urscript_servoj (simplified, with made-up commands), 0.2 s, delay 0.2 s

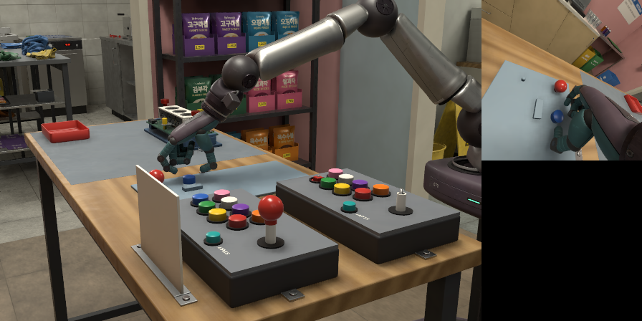R joints 33 47 35 69 -45 37 30, 721 -143 16, 0 0 -100, 96 -28 0, 29, tips 16 17 107, 16 77 107, 6 43 74, -10 41 66, -22 39 60. Torso joints 505. Camera 1038 922 363, -36 -89 -28, -92 38 -1
servoj([0.5696, 0.8141, 0.6142, 1.2129, -0.7776, 0.6514, 0.5167])
rq_move(179)
set_thumb([0.016, 0.017, 0.107])
set_index([0.016, 0.077, 0.107])
set_middle([0.006, 0.043, 0.074])
set_ring([-0.010, 0.041, 0.066])
set_little([-0.022, 0.039, 0.060])
set_torso([0.505])

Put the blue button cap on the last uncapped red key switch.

servoj([0.5658, 0.8161, 0.6097, 1.2164, -0.7806, 0.6457, 0.5230])
rq_move(188)
set_thumb([0.017, 0.022, 0.107])
set_index([0.016, 0.072, 0.107])
set_middle([0.006, 0.043, 0.073])
set_ring([-0.010, 0.041, 0.065])
set_little([-0.021, 0.039, 0.059])
